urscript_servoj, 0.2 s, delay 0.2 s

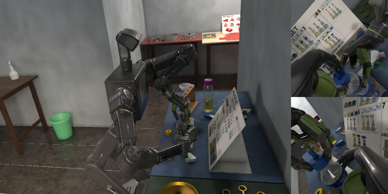R joints 34 64 -65 116 138 -33 -12, 314 -75 909, -52 78 -35, 83 55 0, 47, tips 16 14 125, 24 76 125, 6 76 126, -10 43 56, -22 42 51. L joints 108 3 -100 130 63 -86 115, 306 -70 974, 1 0 -100, -96 27 -1, 27, tips 16 -26 124, 24 -68 125, 7 -69 124, -9 -40 60, -21 -40 54. Torso joints 405. Base. Camera 408 -1219 1642, -22 89 -41, 98 19 -11
servoj([0.5994, 1.1120, -1.1258, 2.0239, 2.4160, -0.5807, -0.2064]) # right
rq_move(130) # right
set_thumb([0.016, 0.014, 0.125]) # right
set_index([0.024, 0.076, 0.125]) # right
set_middle([0.006, 0.076, 0.126]) # right
set_ring([-0.010, 0.043, 0.056]) # right
set_little([-0.022, 0.042, 0.051]) # right
servoj([1.8876, 0.0587, -1.7528, 2.2664, 1.0945, -1.4960, 2.0050]) # left
rq_move(183) # left
set_thumb([0.016, -0.026, 0.124]) # left
set_index([0.024, -0.068, 0.125]) # left
set_middle([0.007, -0.069, 0.124]) # left
set_ring([-0.009, -0.040, 0.060]) # left
set_little([-0.021, -0.040, 0.054]) # left
set_torso([0.405])
set_base([0.000, 0.000, 0.0000])

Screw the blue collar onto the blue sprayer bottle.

servoj([0.5997, 1.1128, -1.1256, 2.0262, 2.4166, -0.5804, -0.2050]) # right
rq_move(170) # right
set_thumb([0.017, 0.037, 0.121]) # right
set_index([0.023, 0.063, 0.122]) # right
set_middle([0.006, 0.066, 0.124]) # right
set_ring([-0.010, 0.044, 0.055]) # right
set_little([-0.021, 0.041, 0.051]) # right
servoj([1.8770, 0.2828, -1.7975, 2.2983, 1.0373, -1.0510, 1.3583]) # left
rq_move(224) # left
set_thumb([0.018, -0.058, 0.111]) # left
set_index([0.021, -0.051, 0.120]) # left
set_middle([0.005, -0.054, 0.118]) # left
set_ring([-0.010, -0.041, 0.057]) # left
set_little([-0.021, -0.041, 0.051]) # left
set_torso([0.404])
set_base([0.000, 0.000, -0.0003])
